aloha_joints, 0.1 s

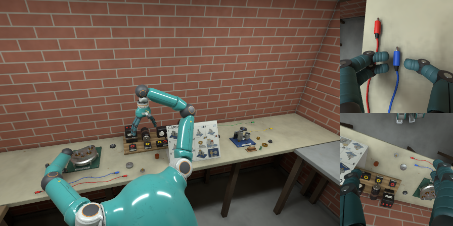R joints 162 72 -83 97 140 -115 -20, 331 -169 413, 0 0 -100, 0 100 0, 126, tips 0 -75 146, 12 74 147, -12 74 147. L joints 106 45 -92 49 -108 93 1, 662 372 11, 1 58 -81, 89 -37 -26, 23, tips 0 21 129, 12 -19 131, -12 -19 131. Torso joints 417. Base. Camera -449 237 971, 71 -54 -46, -60 -80 1
[1.854, 0.792, -1.601, 0.851, -1.888, 1.619, 0.014, 0.19, 0.000, 0.021, 0.129, 0.012, -0.019, 0.131, -0.012, -0.019, 0.131, 2.821, 1.257, -1.454, 1.687, 2.445, -2.009, -0.345, 1.00, 0.000, -0.075, 0.146, 0.012, 0.074, 0.147, -0.012, 0.074, 0.147, 0.417, 0.000, 0.000, 0.000]

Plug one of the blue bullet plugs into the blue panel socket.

[1.853, 0.795, -1.601, 0.859, -1.888, 1.619, 0.018, 0.19, 0.000, 0.022, 0.129, 0.012, -0.020, 0.130, -0.012, -0.020, 0.130, 2.821, 1.257, -1.454, 1.687, 2.445, -2.009, -0.345, 1.00, 0.000, -0.075, 0.146, 0.012, 0.074, 0.147, -0.012, 0.074, 0.147, 0.417, 0.000, 0.000, 0.000]
